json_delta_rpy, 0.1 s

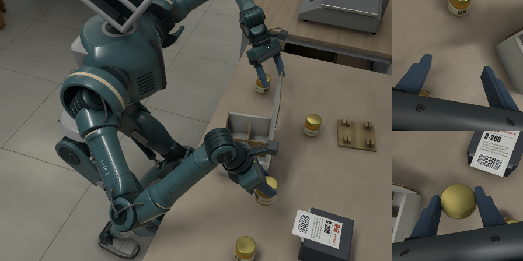R 548 -267 172, 52 32 -79, 53 -85 1, 48. L 469 187 131, 50 -27 -82, -47 -88 1, 71. Base. Camera 584 -908 1001, -23 65 -72, 94 34 1

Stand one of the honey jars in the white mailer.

{"right": {"position": {"x": -19.0, "y": 9.3, "z": 0.1}, "rotation": {"roll": 0.2, "pitch": 0.0, "yaw": -2.1}, "grip": 0.34}, "left": {"position": {"x": 19.5, "y": -3.7, "z": 0.0}, "rotation": {"roll": -0.1, "pitch": 0.0, "yaw": -3.7}}}
